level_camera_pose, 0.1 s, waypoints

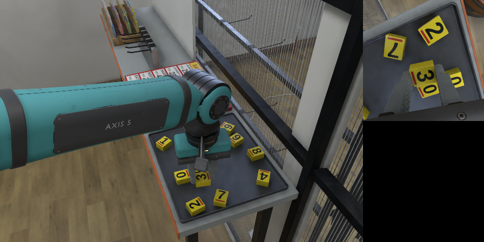R 23 555 453, 0 100 0, -99 0 -16, 33. Camera 606, -3 65 76, 100 4 0
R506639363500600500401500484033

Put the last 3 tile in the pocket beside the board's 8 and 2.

R503634371500600500401500516000
